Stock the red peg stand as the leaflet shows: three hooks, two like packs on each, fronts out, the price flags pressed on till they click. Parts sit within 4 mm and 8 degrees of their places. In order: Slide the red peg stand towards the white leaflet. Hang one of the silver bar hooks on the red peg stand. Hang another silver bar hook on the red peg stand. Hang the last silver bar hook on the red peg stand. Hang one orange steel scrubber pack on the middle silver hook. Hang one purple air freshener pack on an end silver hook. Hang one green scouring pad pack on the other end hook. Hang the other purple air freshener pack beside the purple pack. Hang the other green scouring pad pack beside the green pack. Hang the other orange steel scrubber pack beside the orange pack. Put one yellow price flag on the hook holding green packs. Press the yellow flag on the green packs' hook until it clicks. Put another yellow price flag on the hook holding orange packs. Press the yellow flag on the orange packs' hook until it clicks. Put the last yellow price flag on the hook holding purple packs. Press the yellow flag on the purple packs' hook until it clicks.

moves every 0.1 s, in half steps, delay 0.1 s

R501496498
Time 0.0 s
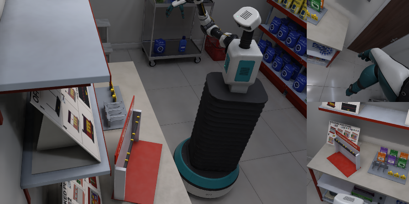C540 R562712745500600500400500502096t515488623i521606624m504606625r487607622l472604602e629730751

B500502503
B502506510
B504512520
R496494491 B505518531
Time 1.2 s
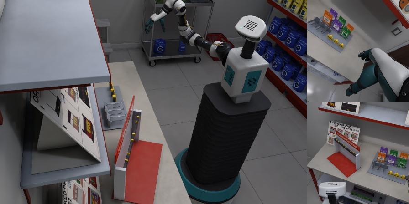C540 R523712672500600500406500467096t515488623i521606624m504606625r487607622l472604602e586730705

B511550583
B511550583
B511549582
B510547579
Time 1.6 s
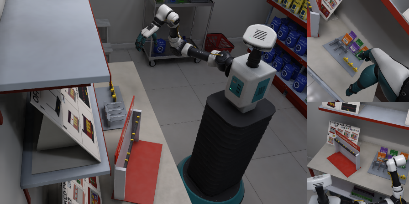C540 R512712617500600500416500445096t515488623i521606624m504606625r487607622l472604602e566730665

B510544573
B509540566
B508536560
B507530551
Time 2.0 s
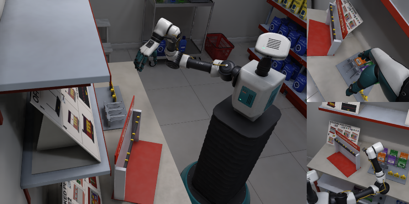C540 R514712568500600500429500429096t515488623i521606624m504606625r487607622l472604602e557730625

B506525543
B505518532
B503512521
B502506511
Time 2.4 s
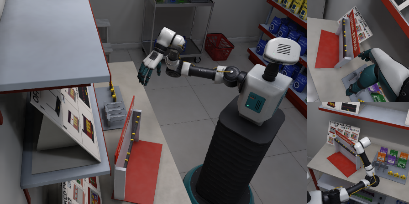C540 R519712543500600500438500422096t515488623i521606624m504606625r487607622l472604602e555730602

hold
hold
hold
hold
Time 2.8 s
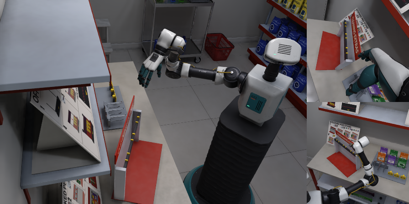C540 R519712541500600500439500421096t515488623i521606624m504606625r487607622l472604602e555730598

hold
hold
hold
hold
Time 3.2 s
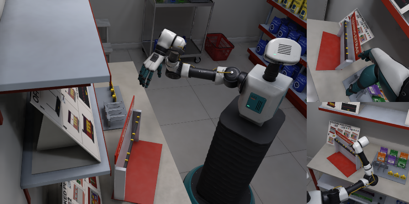C540 R520712540500600500439500421096t515488623i521606624m504606625r487607622l472604602e555730598

hold
Rr500497501
Ri501500500m501500500r500476499l501488505
Ri502500500m502500500r501442481l504457504
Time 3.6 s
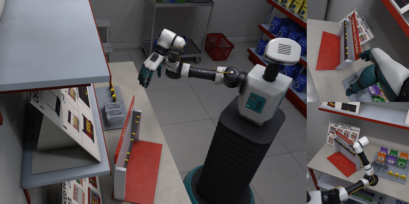C540 R520712540500600500439500421096t515488623i521606624m504606625r487604622l472604602e555730598

Ri502500500r502441455l507438480
Rr502464451l505451456
Rr501490469l503479458
Rl500499477
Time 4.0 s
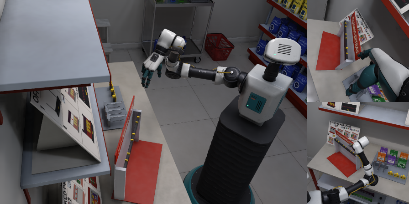C540 R520712540500600500439500421096t515488623i523606624m506606625r489540575l478538574e555730598

Rr501500498l501500495
R504502491500498502500t500508501i500489501m500492500r501501495l501501497
R507518471504494509500t500512501i500485501m500488500
R513542447509490518500t500513501i501487500m500488500
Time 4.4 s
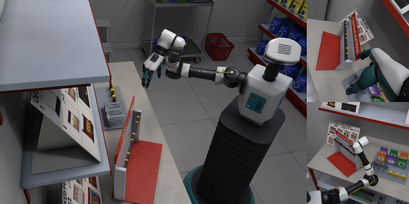C540 R520713540499600500439500421092t515492624i523598626m506602625r490540568l479539561e555730598

R519566421512484530500t500512500i501489500m500488500l500500499
R525582411514478540500t500513500i500488500m500488500
R530584416515476544500t500512500i500488500m500488500
R532580432515478542500t500510500i500495500m500489500
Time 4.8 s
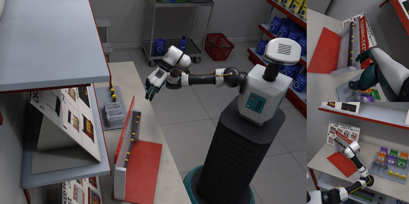C540 R522726525477597507450494414060t515509624i524582625m506586625r490540566l479539560e555743588

R532576448512480540500t500504500i500497500m500495500
R532578463512484538500t500503500m501497500
R529584478514486538500t500503500i500497500m500498500
R522592490516488539500t500499500i500499500m500499500
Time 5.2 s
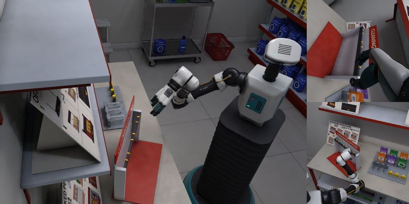C540 R527742516451587510464490407047t515516624i524577625m506578625r490540566l479539560e565767573

R507600502521490542500t500501500
R492604510524492545500
R483600515524494547500t500501500
R479590516522496544500
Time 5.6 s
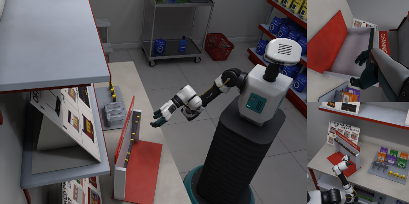C540 R527762516428567516473494404045t515517624i524576625m506577625r490540566l479539560e587788572

R480574511518496539500
R485560506516498529500
R492540502509500520500
R498524499505500513500
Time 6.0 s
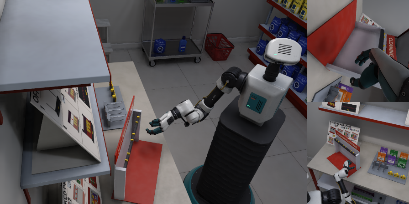C540 R522776519414546522475500403045t515517624i524576625m506577625r490540566l479539560e605797581

R500508498
hold
hold
hold
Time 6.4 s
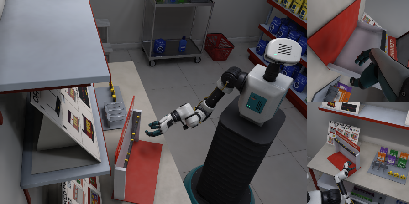C540 R522778519412543522475500403045t515517624i524576625m506577625r490540566l479539560e609798582

hold
hold
R504494499
R506494499
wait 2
R502496500
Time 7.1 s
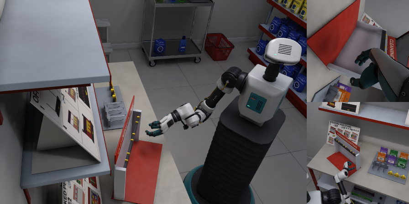C540 R522778519412543522475500403045t515517624i524576625m506577625r490540566l479539560e609798582

hold
R500498500
R486506502500500502500
R468518506
R454524507
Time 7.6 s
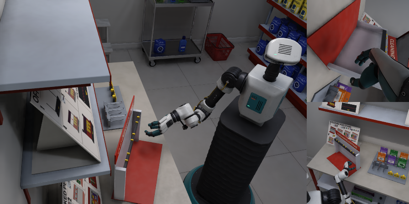C540 R520779519412542522475500403045t515517624i524576625m506577625r490540566l479539560e608798583

R451526508
R454524507
R458522506
R468516504
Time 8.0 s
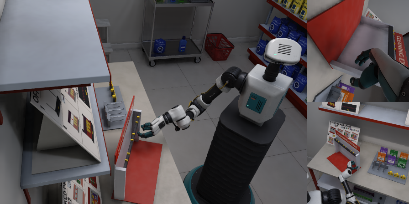C540 R511784521412542522475500403045t515517624i524576625m506577625r490540566l479539560e601794590

R476512502
R486504502
hold
hold
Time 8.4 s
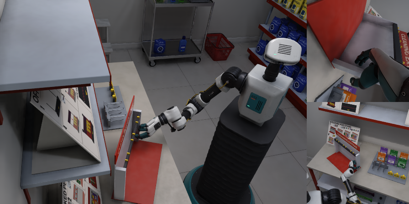C540 R505787521412542522475500403045t515517624i524576625m506577625r490540566l479539560e598792592

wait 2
Rt500505500i500495500m500495500
hold
Rt500505500i500495500m500495500
Rt500504500i500495500m500495500
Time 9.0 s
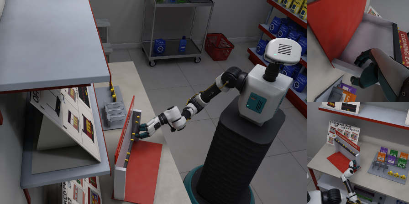C540 R505787521412542522475500403036t515521624i524572625m506573625r490540566l479539560e598792592

Rt500504500i500495500m500495500
Rt500504500i500495500m500495500
Rt500504500i500495500m500495500
Rt500505500i500495500m500495500
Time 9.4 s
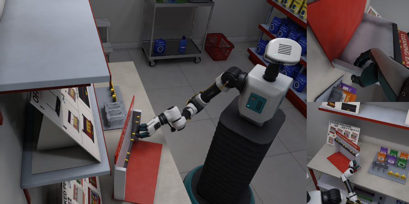C540 R505787521412542522475500403026t515525625i524566625m506567625r490540566l479539560e598792592

Rt500505500i500495500m500495500
Rt500505500i500494500m500495500
Rt500505500i500494500m500495500
Rt500505500i500498500m500499500
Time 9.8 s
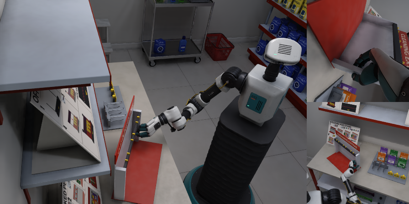C540 R505787521412542522475500403015t515531625i524560626m506561626r490540566l479539560e598792592

Rt500506498i499496498m500497498
Rt501519493i498490496m500491495r500500498l500500498
Rt503530486i497484493m499485492r500500497
Rt504533485i497482493m499483492l501500497
R499496496500498500500r500500497
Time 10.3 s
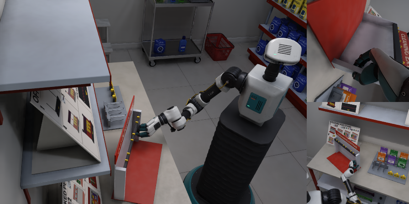C540 R505787521412542522475500403011t515533624i524559625m506560625r490540564l479539558e598792592

R489496490500496500500t504532485r500500497l501501497
R480498487500494500500t504533484
R471498483500492502500m499487493r499500497l500500498
R464498478500490502500i496487494m499489494l500500498
